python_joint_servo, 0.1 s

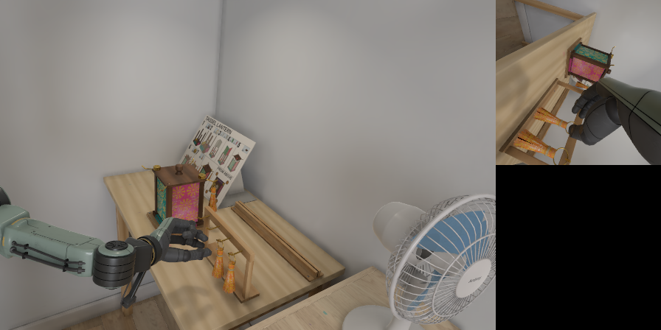R joints 38 -10 102 74 -80 -163, 525 -60 133, 94 4 -34, -4 100 0, 25, tips 19 34 148, 31 78 150, 8 78 150, -14 48 80. Torso joints 751. Base. Camera 340 -715 660, 37 84 -39, 93 -36 10
arm.servo_j([0.670, -0.177, 1.773, 1.290, -1.398, -2.852])
arm.gripper.move(0.025)
arm.move_thumb(0.019, 0.034, 0.148)
arm.move_index(0.031, 0.078, 0.150)
arm.move_middle(0.008, 0.078, 0.150)
arm.move_ring(-0.014, 0.048, 0.080)
torso.move(0.751)
base.move(0.000, 0.000, 0.000)

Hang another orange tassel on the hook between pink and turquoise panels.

arm.servo_j([0.664, -0.170, 1.742, 1.292, -1.385, -2.873])
arm.move_thumb(0.019, 0.035, 0.149)
arm.move_middle(0.008, 0.079, 0.150)
arm.move_ring(-0.013, 0.049, 0.080)
